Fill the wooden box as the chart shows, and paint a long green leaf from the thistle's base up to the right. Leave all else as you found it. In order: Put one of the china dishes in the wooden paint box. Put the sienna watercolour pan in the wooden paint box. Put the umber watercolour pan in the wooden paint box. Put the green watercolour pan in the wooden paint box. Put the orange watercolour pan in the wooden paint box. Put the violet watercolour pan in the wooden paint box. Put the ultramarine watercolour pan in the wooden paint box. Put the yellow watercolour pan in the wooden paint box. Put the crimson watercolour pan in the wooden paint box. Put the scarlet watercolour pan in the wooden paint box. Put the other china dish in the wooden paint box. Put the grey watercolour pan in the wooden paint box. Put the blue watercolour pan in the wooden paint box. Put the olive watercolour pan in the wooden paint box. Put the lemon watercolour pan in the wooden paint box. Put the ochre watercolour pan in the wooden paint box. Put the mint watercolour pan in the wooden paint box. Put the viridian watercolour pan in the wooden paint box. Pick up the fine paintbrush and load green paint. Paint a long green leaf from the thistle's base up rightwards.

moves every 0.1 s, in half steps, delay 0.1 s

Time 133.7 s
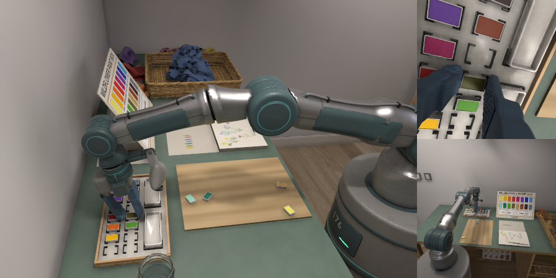C533 R461658402523597504596477515031e540575406

R516468500500504500500
R540464501500512500500
R570472503500522500500
R594484504500530500500
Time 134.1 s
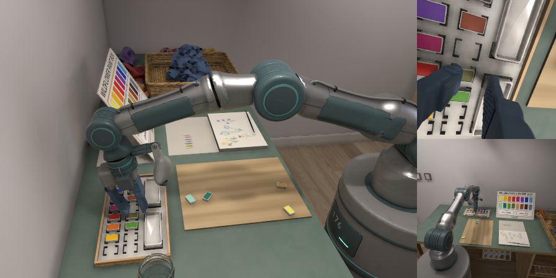C533 R467653402523597502597476509031e542565406

R609494505500534500500
R614496506498536498500
R617498506498538498500
R620498508499540498500
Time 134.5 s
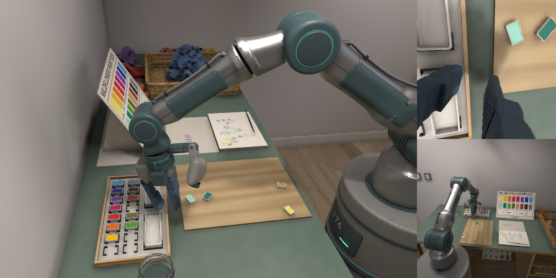C533 R489652403523597496596477484031e554540409

R620498505499540498500
R620498505499540498500
R619498507498540496500
R617498507498538497500
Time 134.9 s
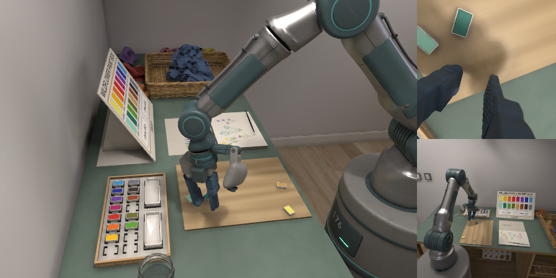C533 R515652405520597489587477456031e568523412

R616498506500538497500
R619498506500538497500
R619498506499538499500
R618498507498538499500
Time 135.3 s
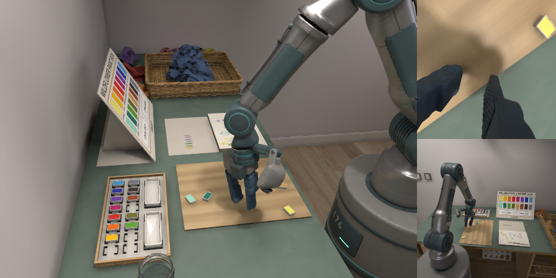C533 R540652406517597483571476433031e582512414

R614498507500538497500
R607500506499536497500
R588508506499528497500
R554520502501516498500
